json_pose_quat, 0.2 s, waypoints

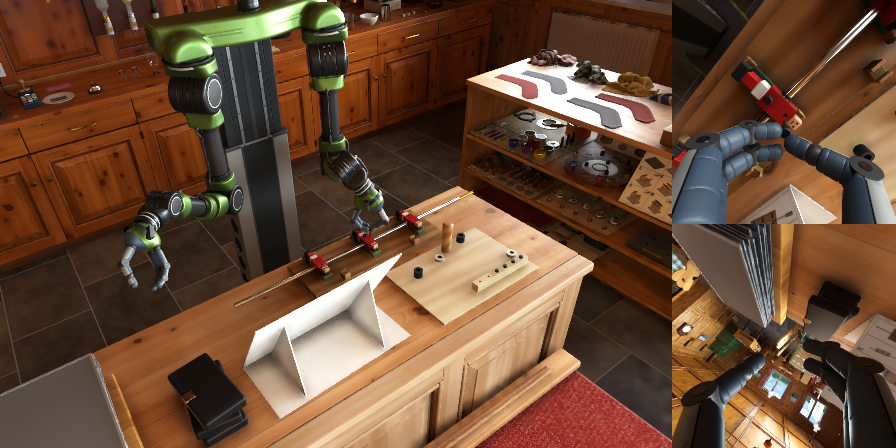R 434 -556 1146, 77 -32 -55, -9 80 -60, 41, tips 0 -30 145, 12 29 147, -12 29 147. L 413 133 976, 0 0 -100, 76 65 0, 1, tips 0 9 129, 12 -11 131, -12 -7 130. Base. Camera 1503 -664 1967, -69 43 -58, 56 83 -6
{"right": {"position": [0.434, -0.556, 1.146], "rotation": [0.393, -0.174, 0.863, -0.266], "gripper": 0.041, "thumb": [0.000, -0.030, 0.145], "index": [0.012, 0.029, 0.147], "middle": [-0.012, 0.029, 0.147]}, "left": {"position": [0.413, 0.133, 0.976], "rotation": [0.000, 0.418, 0.908, 0.001], "gripper": 0.001, "thumb": [0.000, 0.009, 0.129], "index": [0.012, -0.011, 0.131], "middle": [-0.012, -0.007, 0.130]}, "base": [0.000, 0.000, 0.000]}

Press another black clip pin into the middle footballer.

{"right": {"thumb": [0.000, -0.030, 0.146], "index": [0.012, 0.028, 0.147], "middle": [-0.012, 0.028, 0.147]}, "left": {"position": [0.413, 0.133, 0.967], "rotation": [-0.013, 0.418, 0.908, 0.002], "gripper": 0.000, "thumb": [0.000, 0.007, 0.128], "index": [0.012, -0.008, 0.130], "middle": [-0.012, -0.008, 0.130]}}
